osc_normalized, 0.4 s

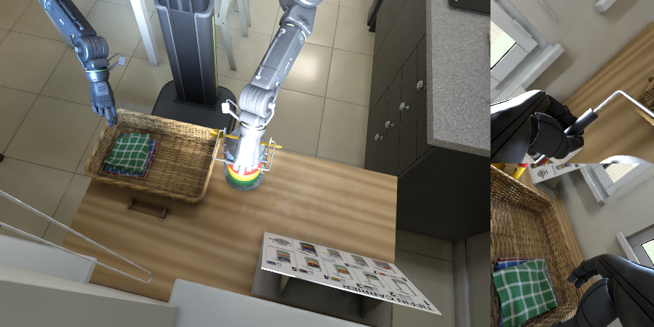R 464 -65 172, 19 -12 -97, 83 55 9, 56, tips 12 5 104, 20 73 105, 5 74 105, -8 34 55, -18 33 50. L 574 378 244, 0 0 -100, -100 0 0, 0, tips 13 -34 104, 19 -44 105, 5 -42 104, -8 -34 51, -18 -33 46. Base. Camera 945 436 1069, -42 -5 -91, -21 98 4

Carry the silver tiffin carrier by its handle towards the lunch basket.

[0.000, 0.000, 0.000, 0.000, 0.000, 0.000, -0.39, 0.000, 0.000, 0.000, 0.000, 0.000, 0.000, 0.000, 0.000, 0.000, 0.000, 0.000, 0.000, 0.000, 0.000, 0.000, 0.001, 0.000, 0.068, 0.004, -0.076, 0.000, 1.00, 0.000, 0.000, 0.000, 0.000, 0.000, 0.000, 0.000, 0.000, 0.000, 0.001, -0.002, -0.015, -0.002, -0.007, -0.013, 0.000, 0.000, 0.000]
